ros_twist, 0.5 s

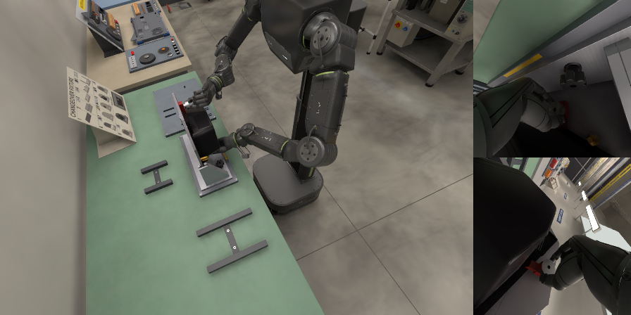R 505 40 1179, 100 0 -1, 0 99 17, 13, tips 14 20 104, 12 56 105, 6 36 55, -8 34 50, -17 33 45. L 503 109 961, 100 0 9, -8 56 82, 13, tips 15 -22 104, 12 -57 105, 6 -36 55, -9 -34 50, -18 -33 45. Base. Camera 522 691 1701, -13 -56 -82, -92 38 -11

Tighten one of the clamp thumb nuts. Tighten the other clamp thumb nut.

right_twist: {linear: {x: -0.001, y: -0.001, z: -0.005}, angular: {x: 0.91, y: 0.00, z: 0.00}}
right_gripper: {position: 0.000}
right_thumb: {thumb_x: -0.004, thumb_y: -0.021, thumb_z: 0.009}
right_index: {index_x: -0.003, index_y: 0.022, index_z: 0.009}
right_middle: {middle_x: 0.000, middle_y: 0.003, middle_z: -0.003}
right_ring: {ring_x: 0.000, ring_y: 0.002, ring_z: -0.004}
right_little: {little_x: 0.000, little_y: 0.002, little_z: -0.003}
left_twist: {linear: {x: -0.001, y: 0.001, z: 0.000}, angular: {x: 0.93, y: 0.01, z: 0.07}}
left_gripper: {position: 0.000}
left_thumb: {thumb_x: -0.003, thumb_y: 0.003, thumb_z: 0.001}
left_index: {index_x: 0.000, index_y: -0.006, index_z: 0.003}
left_middle: {middle_x: 0.000, middle_y: -0.001, middle_z: -0.002}
left_ring: {ring_x: 0.001, ring_y: -0.002, ring_z: -0.005}
left_little: {little_x: -0.001, little_y: -0.003, little_z: -0.003}
cmd_vel: {linear: {x: 0.000, y: 0.000}, angular: {z: 0.000}}
